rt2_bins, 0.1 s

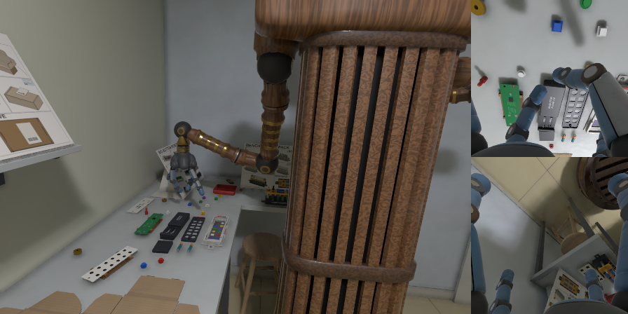R 428 -349 287, 0 0 -100, 0 100 0, 195, tips 0 -110 179, 109 0 179, 0 109 179, -109 0 179. L 285 626 118, -1 -1 -100, 75 -66 0, 20, tips 0 20 179, 145 0 158, 0 -19 179, -146 0 158. Base. Camera -856 294 553, 97 7 -23, 9 -100 4

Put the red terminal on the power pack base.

0 128 128 128 128 128 128 0 128 128 128 128 128 128 128 128 128 128 128 128 122 142 128 128 128 126 229 128 128 128 128 128 128 128 128 128 128 128 128 128 128 128
